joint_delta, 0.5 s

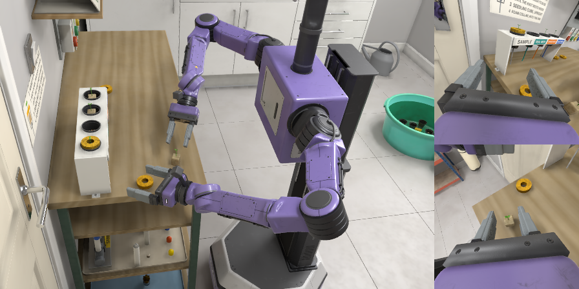R joints 95 52 76 130 61 35 11, 431 7 87, 30 72 -63, 93 -38 0, 48. L joints 110 76 43 125 129 -29 -32, 555 203 108, 84 -53 -11, -53 -85 0, 94. Torso joints 673. Base. Camera 556 1084 961, -18 -76 -63, -98 17 8

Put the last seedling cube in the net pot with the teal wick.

R472465476455525459452486 L500500500500499500501500 B500500500
